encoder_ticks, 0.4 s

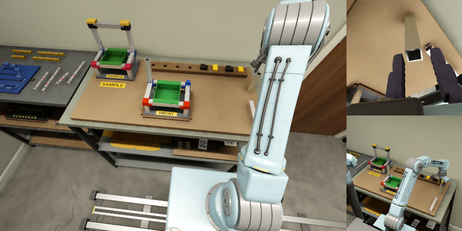R joints 0 41 -23 83 -2 71 -16, 624 -140 157, 0 0 -100, -50 -86 0, 31. Torso joints 534. Base. Camera 10 192 658, 54 6 -84, 10 -99 0
2049,2513,1783,2988,2026,2851,1863,31,534,0,0,2048

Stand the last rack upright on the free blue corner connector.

2056,2540,1794,3017,2061,2783,1872,31,534,0,0,2048
